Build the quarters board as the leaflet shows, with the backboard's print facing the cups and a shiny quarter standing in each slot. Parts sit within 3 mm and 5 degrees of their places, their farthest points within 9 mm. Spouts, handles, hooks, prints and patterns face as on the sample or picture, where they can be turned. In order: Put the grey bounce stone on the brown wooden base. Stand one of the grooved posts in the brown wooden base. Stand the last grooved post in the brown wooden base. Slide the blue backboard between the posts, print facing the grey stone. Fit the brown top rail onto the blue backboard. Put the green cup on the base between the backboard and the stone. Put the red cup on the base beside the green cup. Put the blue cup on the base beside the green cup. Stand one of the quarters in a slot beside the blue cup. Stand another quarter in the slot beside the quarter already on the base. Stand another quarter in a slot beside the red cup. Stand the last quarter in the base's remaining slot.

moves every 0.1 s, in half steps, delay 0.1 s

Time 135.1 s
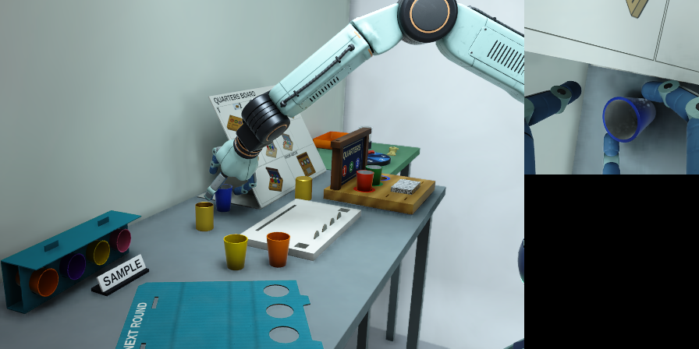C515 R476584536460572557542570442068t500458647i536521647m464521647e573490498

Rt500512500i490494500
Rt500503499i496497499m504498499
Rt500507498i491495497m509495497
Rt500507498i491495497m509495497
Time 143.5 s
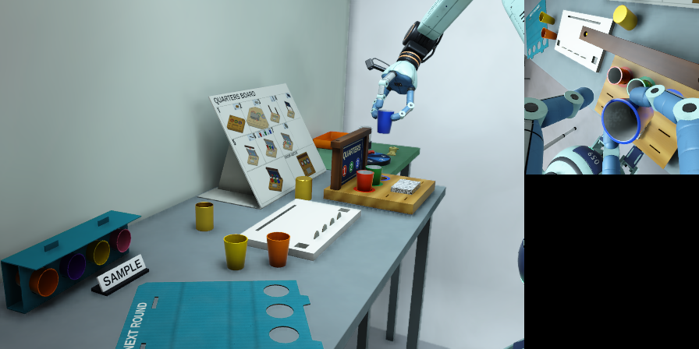C515 R577547579451572450550570551043t500471647i525514646m475514646e627459537

R503542507502538500500
R502542502500538500500i489499498
R502542500500538498500
R502546500502536498500
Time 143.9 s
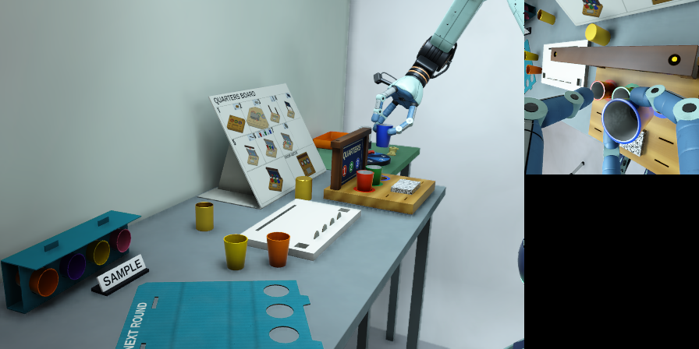C515 R578556581439572466563570534043t500471647i526515647m475515646e629457536

R500570500502524500500i488498497
R500588500500512500500
R500562500500506500500m511498497
R500520498
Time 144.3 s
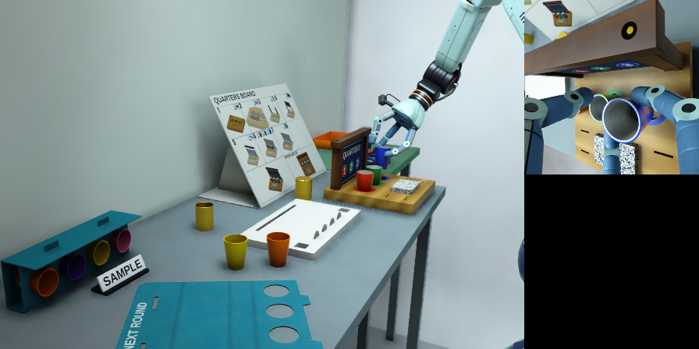C515 R578572581435572476568570524043t500471647i526515647m475515646e628460539

Ri488497496
hold
R500500502
Ri488497496
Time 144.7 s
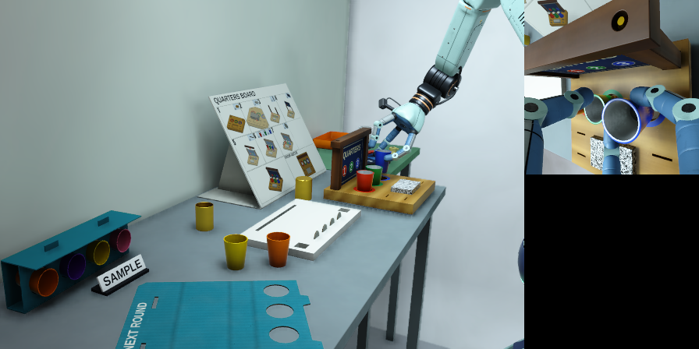C515 R578573581434572477568570524043t500471647i526515647m475515646e628461540

hold
R500502498
R500512500i488498496
R498524502
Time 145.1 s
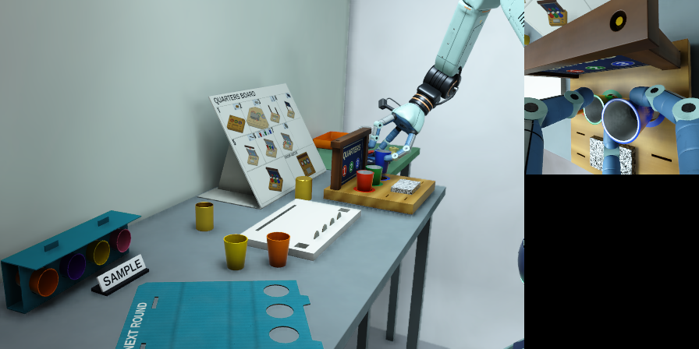C515 R578573581434572477568569524043t500471647i525514647m475515646e628461540

R498526502
R498522500i488498496m512498497
R499520496
R499516496
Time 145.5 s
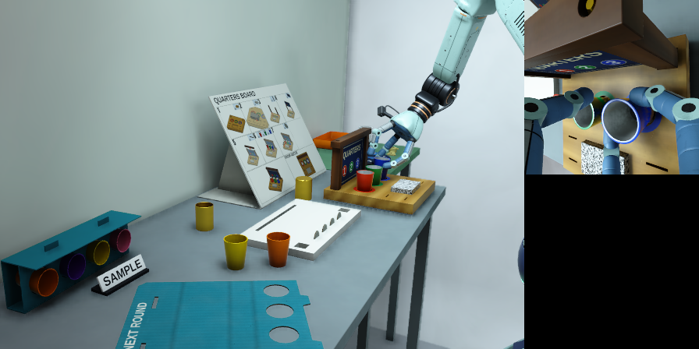C515 R577578581434572477568570524042t500471647i525514646m474515647e627464543

R498510498
hold
hold
Ri488499497
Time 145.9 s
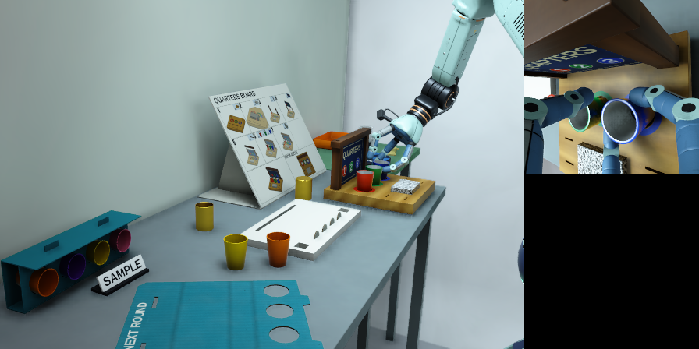C515 R577580581434572477568569524042t500471647i525514646m474515647e626465544

Rm513498496
Rt500494500i495503498m507501497
Ri496503498m506502497
Ri496504498m505503498
Ri497503498m503503498
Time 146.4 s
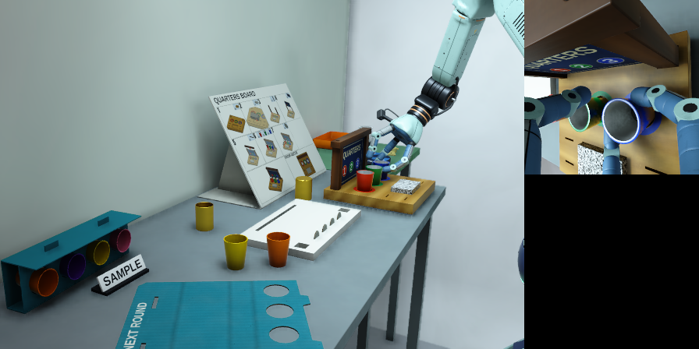C515 R577580581434572477568569524046t500467647i526516646m475515646e626465544

Rt500499500m502502499
Ri498502499m502502499
Ri499502500m501502500
Rm500502500
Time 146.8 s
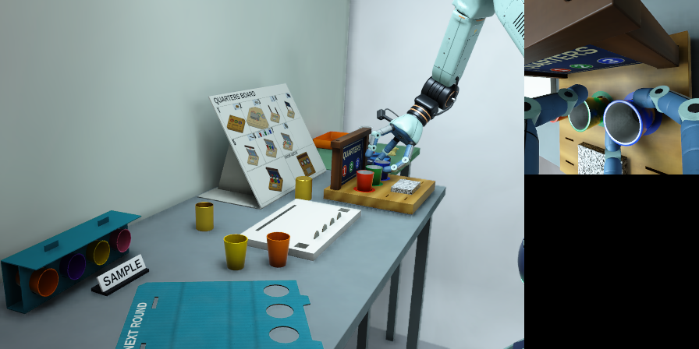C515 R577580581434572477568569524050t500465647i527518645m474518645e626465544

Ri500501501m499502500
Ri501501501
Rm499501501
Ri502500501m498500501
Ri503499500m497499501
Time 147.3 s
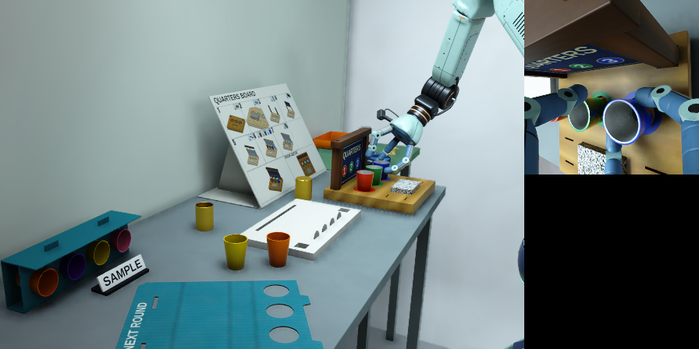C515 R577580581434572477568569524053t500465647i528519646m472519646e626465544

hold
R502492500i502499500
R506482503
R510474503
R510472503
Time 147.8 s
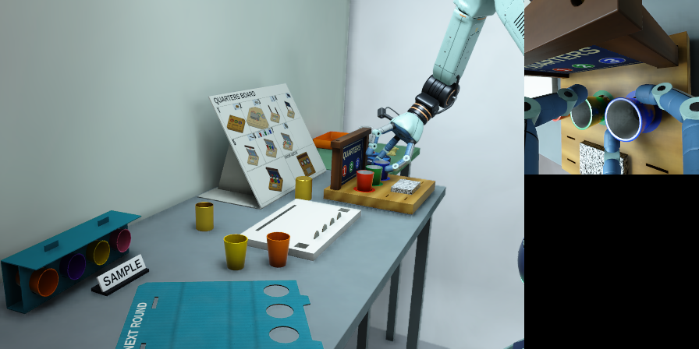C515 R578578581434572477568570524055t500465647i531518646m470518646e627464543

R514460504
R521438507t500501500i499500500m500499500
R516440486500492498500t500512500i490494500m510494500
R499462451503482494500
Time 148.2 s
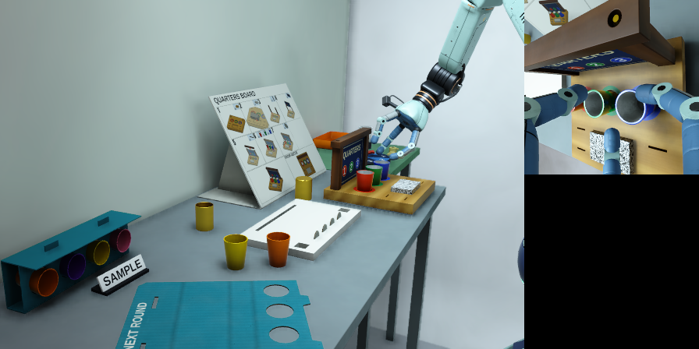C515 R581569582434572478568569524055t500465647i531518646m470518646e630459538

R486484433505474491500t500512500i490494500m510494500
R482498431508470489500i496497500m504497500
R484504435510466489500t500505500i496498500m504497500
R485504439510464489500t500502499i498499499m502499499
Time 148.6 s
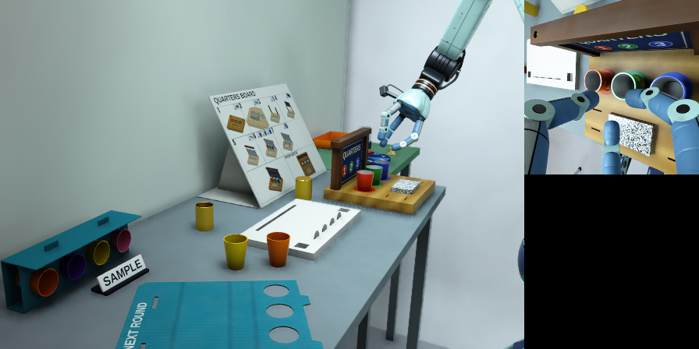C515 R579564570443577470566564538031t500478647i521512647m480512647e629454529

R485504439508466489500t500507497i491495496m509495496
R485504439509466491500t500501500i499500500m501500500
R485504441509464491500t500505499i494497498m506497498
R484504443509464493500t500508497i491495496m510495496
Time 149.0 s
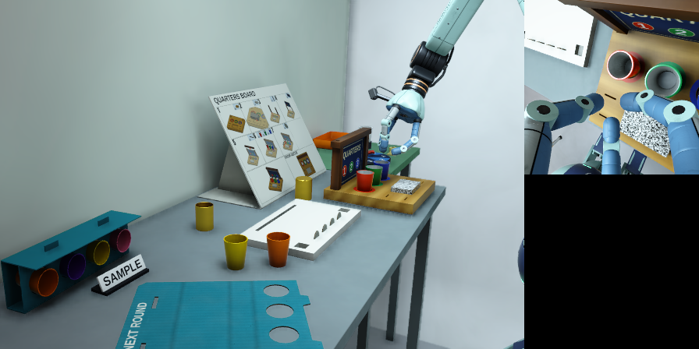C515 R576565556458583463558556559019t500483645i515509644m485508644e626452522

R484504447509466495500t500499501i502501501m499501501
R482504447509466495500t500495502i504502503
R480504448509464495500
R479504450509464495500m496502502
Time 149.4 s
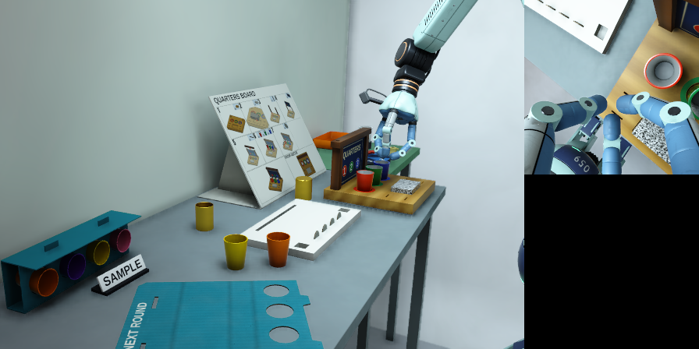C515 R573566544473588460542548577016t500484646i514508645m487508645e624450517

R477504452510464498500
R477504452510464500500
R477504454508466499500
R474504456508466499500
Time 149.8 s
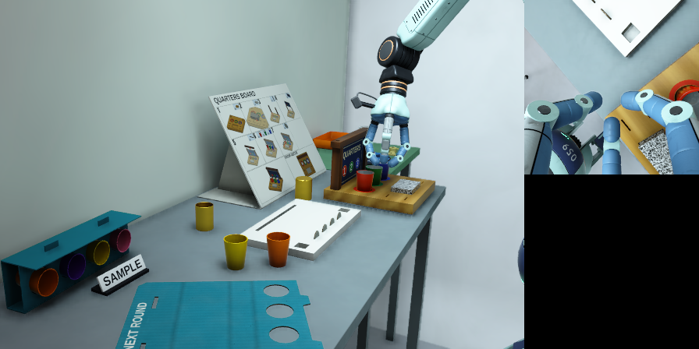C515 R568567533486591461521541589023t500481647i517510647m483510647e622450512

R472504455510464502500
R470504455510464502500
R470504455510466502500
R468504457510466503500
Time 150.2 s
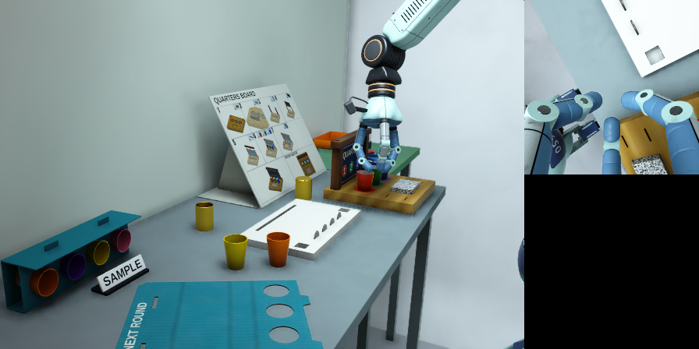C515 R563568524496594466496534594023t500481647i517510647m483510647e619450509

R466504456510464503500
R466504456510464503500
R464504456511466506500
R462504458511466508500
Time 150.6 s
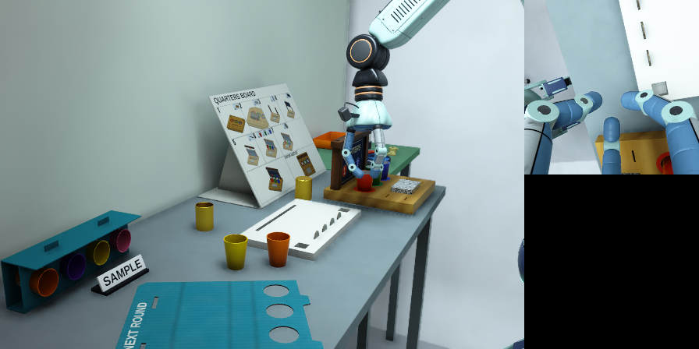C515 R556569514502596473470526592023t500481647i517510647m483510647e615452506

R462504460511466508500
R460504459511466506500
R458506457511466506500
R456506457511466508500
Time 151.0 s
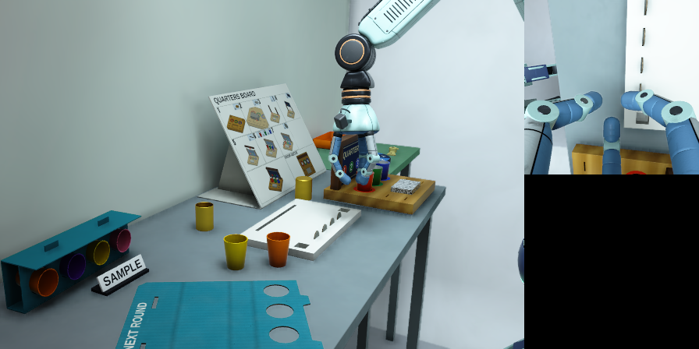C515 R547570505503598482446517583023t500481647i517510647m483510647e611453503

R456508457511466510500
R458510457511466508500
R456516455511466508500
R454520455511466508500
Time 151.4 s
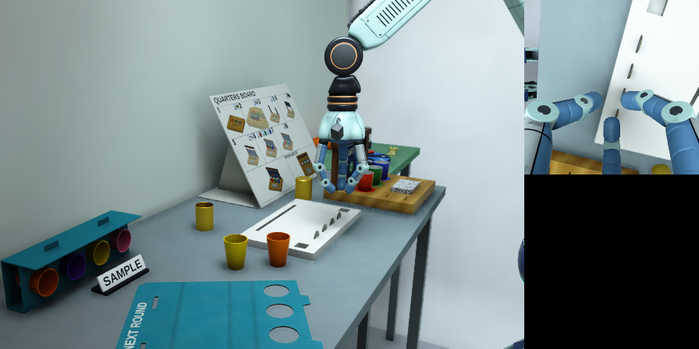C515 R537572496501600492426507567023t500481647i517510647m483510647e605456498

R456534457509472505500
R456552459508478501500
R468548469504486499500
R488524486
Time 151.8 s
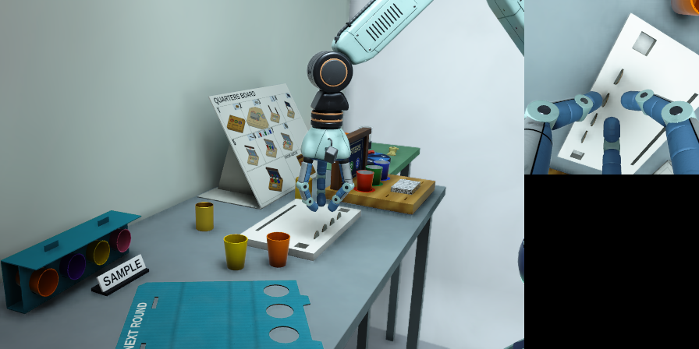C515 R527580487500600499413500550023t500481647i517510647m483510647e595462493

hold
R502498502
hold
R500512500
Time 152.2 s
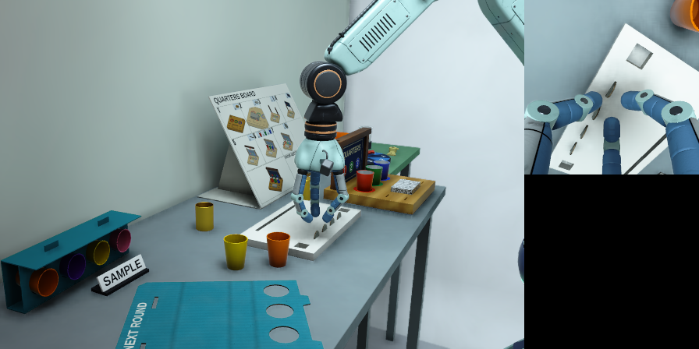C515 R526582485500600500412500547023t500481647i517510647m483510647e593464493

R500528502
R500536502
R500532500
R502522500
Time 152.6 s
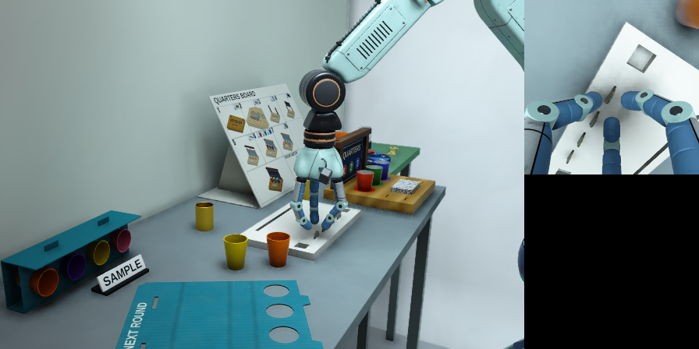C515 R526587486500600500412500548023t500481647i517510647m483510647e590466493

R500512500
R500506500
hold
hold
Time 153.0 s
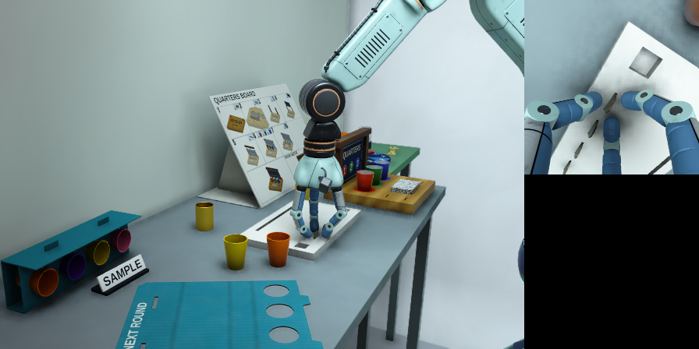C515 R526591486500600500412500548023t500481647i517510647m483510647e589468493

Rt500506500i495497500m504497500
hold
Ri495497500m505497500
Rt500506500i495497500m505497500
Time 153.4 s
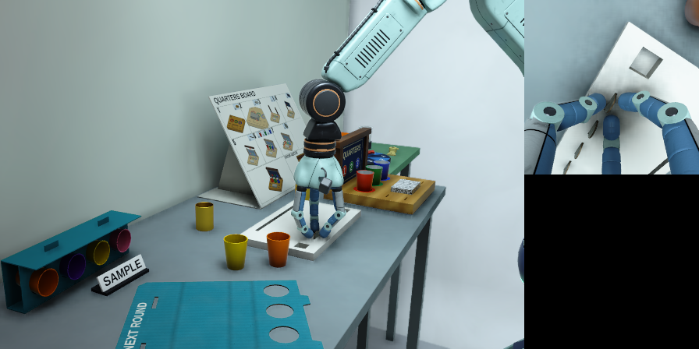C515 R526591486500600500412500548015t500485647i513508647m486508647e589468493

Rt500505500i495497500m505497500
Rt500505500i495497500m505497500
Rt500506499i494497499m505497499
Rt500502498i497498498m503499498
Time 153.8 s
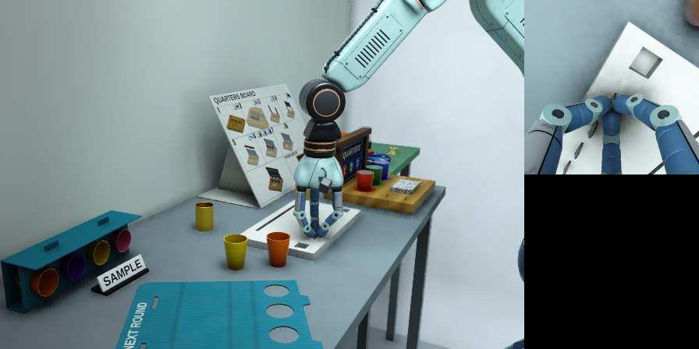C515 R526591486500600500412500548005t500490647i509505648m491505647e589468493

Rt500506497i494495496m506496496
Rt500509495i491493493m510493493
Rt500511495i490492493m511492493
Rt500511494i490492493
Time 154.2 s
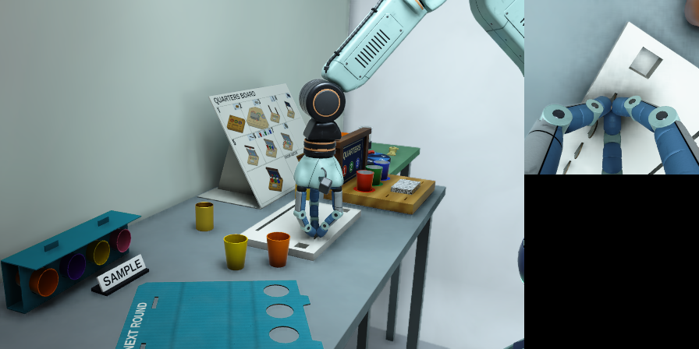C515 R526591486500600500412500548000t500491647i506505646m493505646e589468493

Rm509492494
hold
Rt500510495
R500498500
R500488500
R500476500
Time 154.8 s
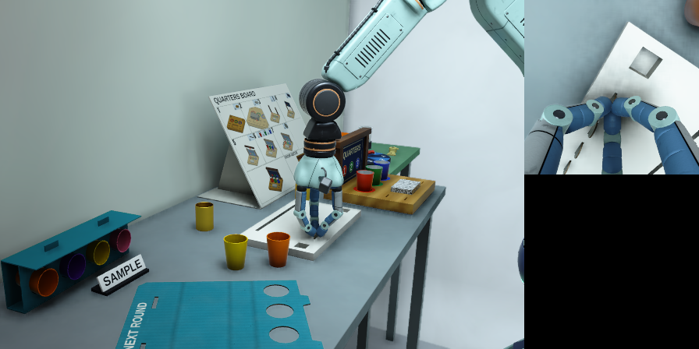C515 R526590486500600500412500548000t500492647i506504646m494505646e589468493

R500470500i491491494m508492495
R502462502
R508436511
R520416527
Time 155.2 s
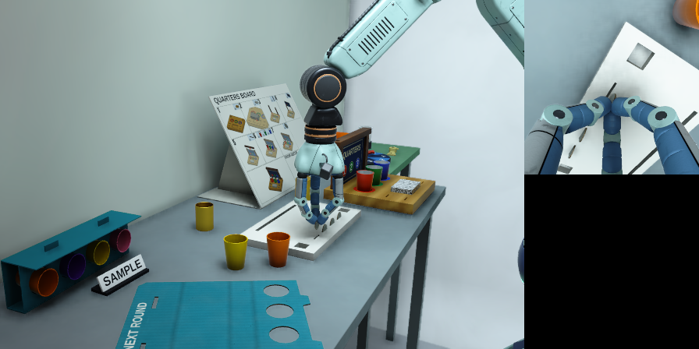C515 R526583486500600500412500548000t500491647i506504646m494504646e592465493

R537422548i492491494m507491494
R549440566500502498500
R557464579
R560484586
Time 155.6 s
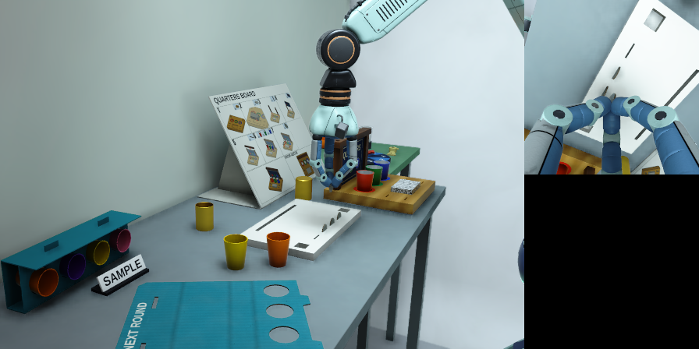C515 R535567498500600500412500548000t500491647i506504646m494504646e605456496

R564496587
R566502587
R564506587
R564508587
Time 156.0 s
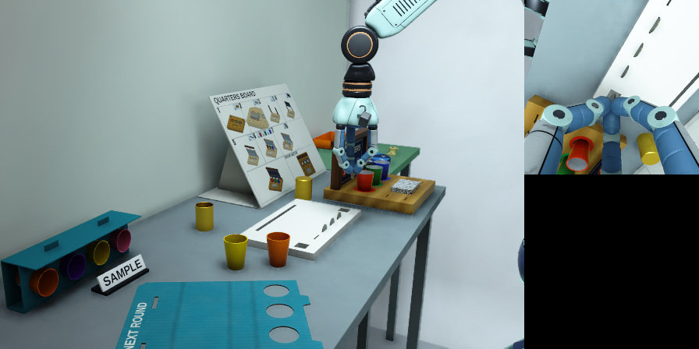C515 R549566516500600499412500548000t500491647i506504646m494504646e615451501

R562508586500502500500
R563506589
R563506589t500511494i493491494m506491495
R564506587502500498500
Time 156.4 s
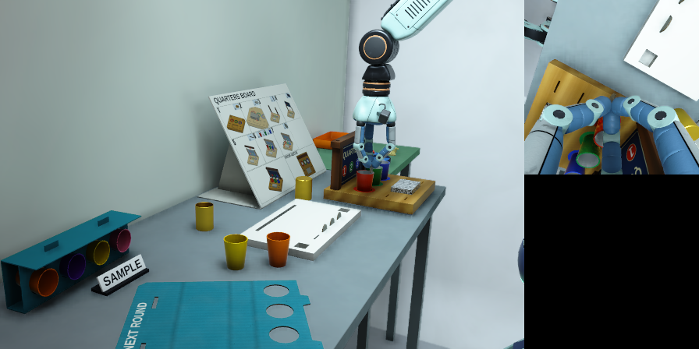C515 R563568535499600499413500549000t500491647i506504646m494504646e621449505

R564508587
R562508586502502498500
R563510589
R563512589
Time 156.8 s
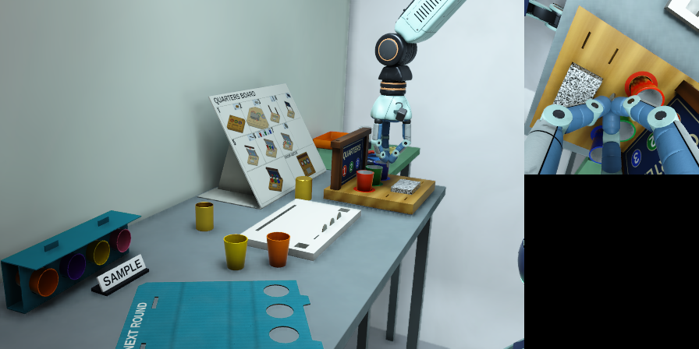C515 R577570554500600499413500550000t500491647i506503646m493503646e624449509

R564518587
R560528584
R550546572t500512493i494492495m505491495
R540558557
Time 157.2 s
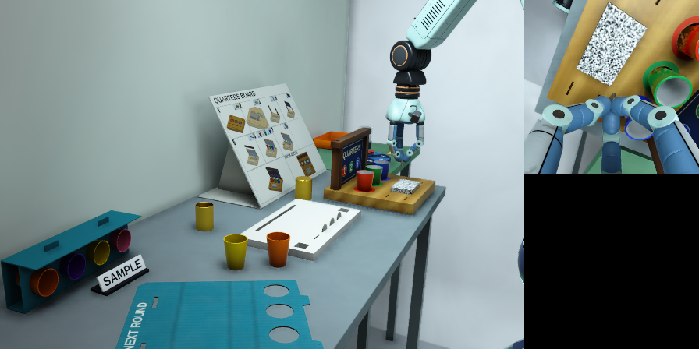C515 R591575572500600499413500550000t500491647i506503646m493503646e624451517

R521540532
hold
hold
R500500498
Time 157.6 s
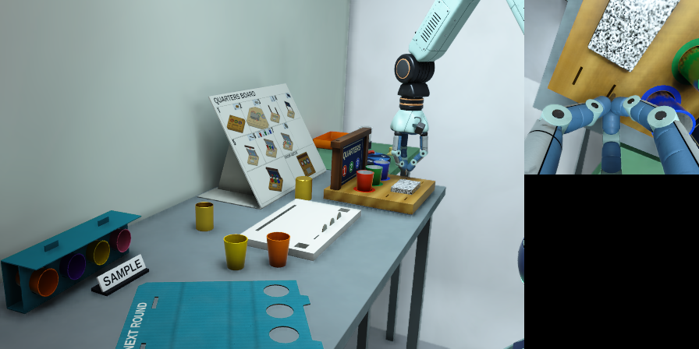C515 R595581578500600500413500550000t500491647i506503646m493503646e622455525

R500502500
R500508502500502500500
R500514502i495491495m505492496
R500514502
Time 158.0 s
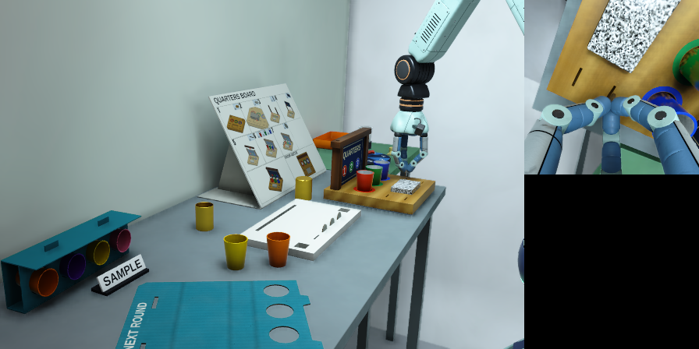C515 R595582578500600500414500551000t500491647i506503646m493503646e622455526

R500512500
R500512498
R500510498
R500506500
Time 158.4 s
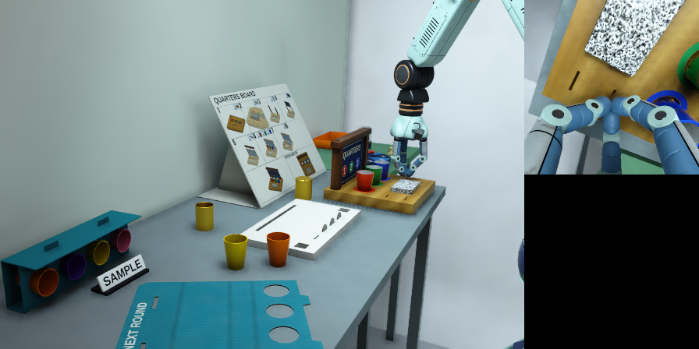C515 R595585578500600500414500551000t500491647i506503646m493503646e620456527

hold
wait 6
R502504500
R502508500t500510495i496494497m504494497
R500506500t500503498i499498499m501498499
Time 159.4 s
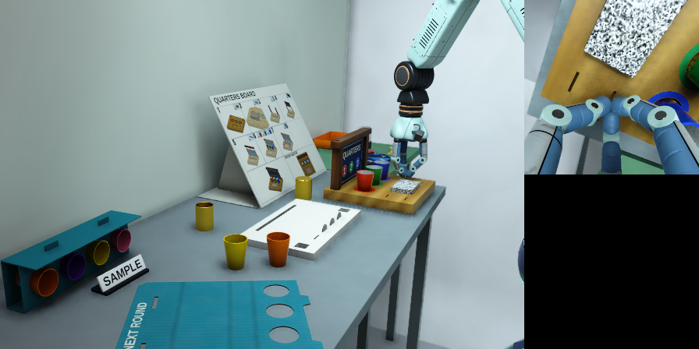C515 R595586578500600500414500551000t500491647i506503646m493503646e620457528

Rt500499500i501500500m499501500
Rt500497500i503501500m497501500
Rt500495500i505502500m495502500
Rt500495499i507504500m494503500
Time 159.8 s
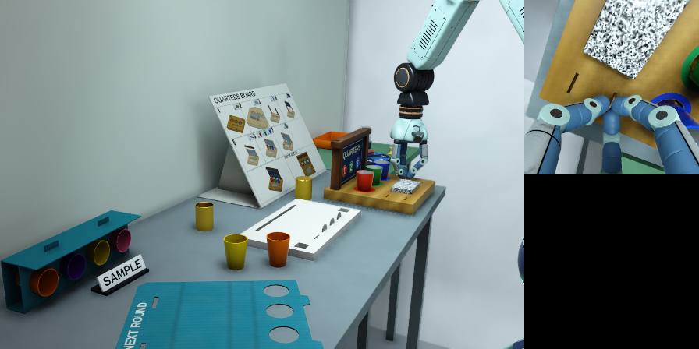C515 R595587578500600500414500551004t500489647i507504646m492505646e620457528

hold
Rt500499500i503502501
Ri501501500
R498500502
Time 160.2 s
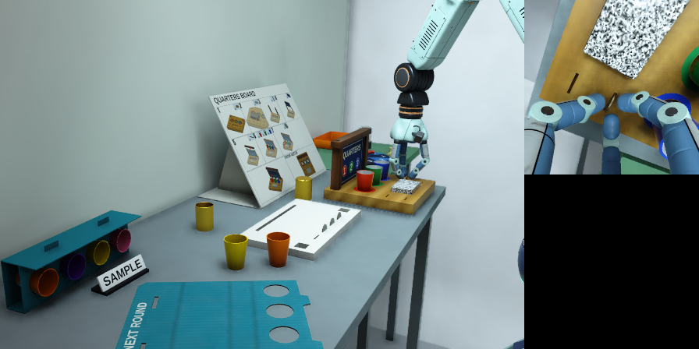C515 R595587578500600500414500551015t500484646i513508646m487507646e620457528

R495500503
hold
hold
hold
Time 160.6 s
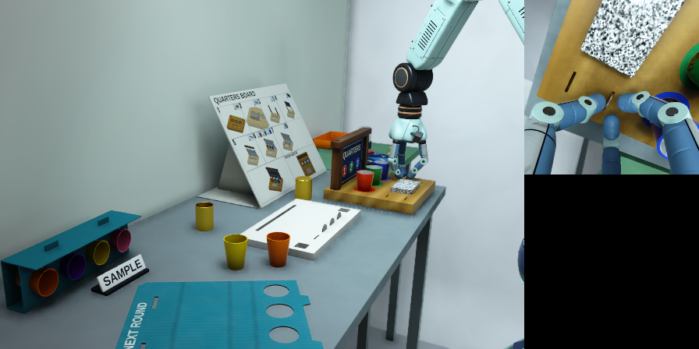C515 R594587578500600500414500551015t500484647i513508646m486507646e620457529

R498500500
hold
R498500502
hold
hold
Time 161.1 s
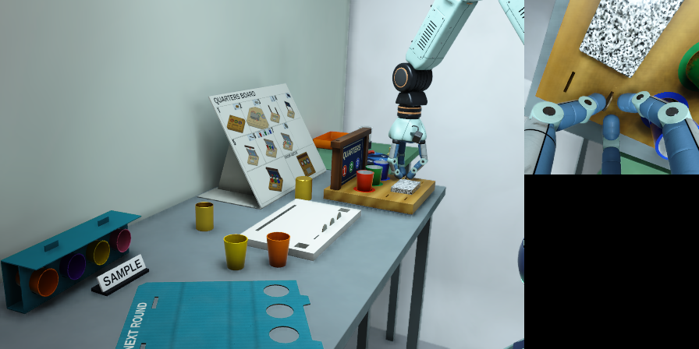C515 R594587579500600500414500551015t500484647i513508646m486507646e620457529

hold
R500490500
R500476500
R500464500
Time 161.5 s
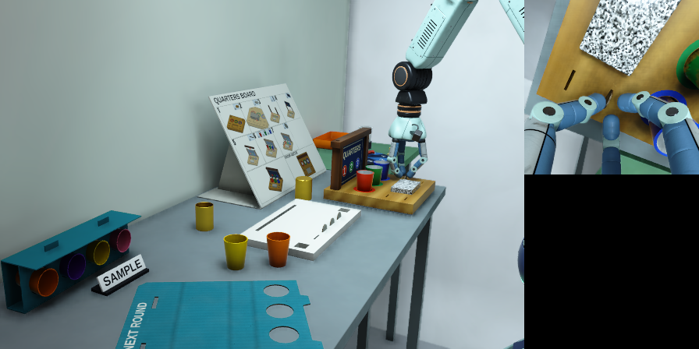C515 R594585579500600500414500551015t500484647i513508646m486507646e620457528

R497456495t500496500i503502500m497502500
R483446477
R467442452
R452456432
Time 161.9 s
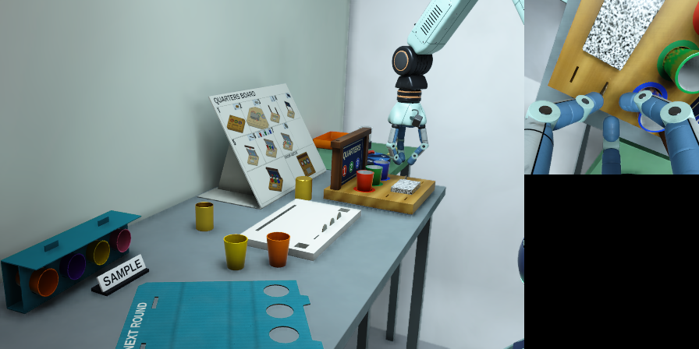C515 R591575575500600500414500551021t500481647i515509646m484509646e623453522

R441476422498498500500
R438490418
R438498416
R438502416
